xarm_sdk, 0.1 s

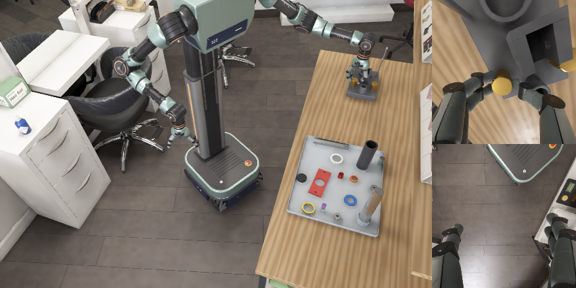R 159 -338 816, 0 0 -100, 64 77 0, 126, tips 0 -75 146, 12 74 147, -12 74 147. L 468 586 914, 0 0 -100, 100 8 0, 23, tips 0 19 145, 12 -20 146, -12 -21 147. Base. Camera 1176 -820 2129, -53 36 -77, 61 79 -6
right.set_servo_cartesian([159.4, -338.2, 816.3, -179.9, 0.1, 140.1])
right.set_gripper_position(850)
right.move_thumb(0.0, -74.9, 145.6)
right.move_index(11.5, 73.7, 146.7)
right.move_middle(-11.5, 73.7, 146.7)
left.set_servo_cartesian([468.4, 586.5, 913.9, -179.8, -0.2, 94.7])
left.set_gripper_position(153)
left.move_thumb(0.0, 19.2, 144.9)
left.move_index(11.5, -19.9, 146.1)
left.move_middle(-11.5, -21.2, 146.7)
base.move(0.0, 0.0, 0.0)

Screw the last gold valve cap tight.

right.set_servo_cartesian([159.4, -338.1, 816.4, -179.9, 0.0, 140.1])
right.move_index(11.5, 73.6, 146.8)
right.move_middle(-11.5, 73.6, 146.8)
left.set_servo_cartesian([468.3, 586.1, 914.7, -179.8, -0.2, 64.7])
left.set_gripper_position(52)
left.move_thumb(0.0, 8.4, 141.0)
left.move_index(11.5, -11.2, 143.4)
left.move_middle(-11.5, -10.3, 143.7)
